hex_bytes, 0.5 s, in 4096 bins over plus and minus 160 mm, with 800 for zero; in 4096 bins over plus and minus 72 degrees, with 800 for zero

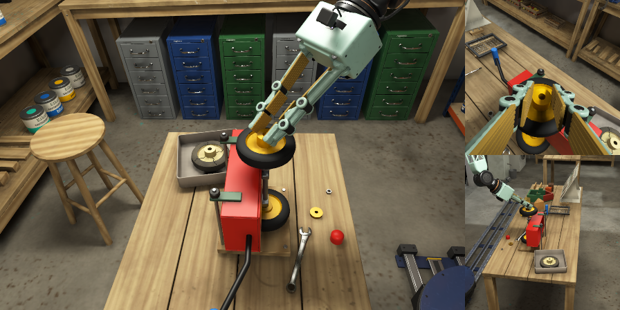R 44 393 490, -65 63 -41, -54 0 84, 33. Base. Camera 1453, -4 69 73, 100 7 0

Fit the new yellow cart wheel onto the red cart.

7C2806835800800800FFF800800800
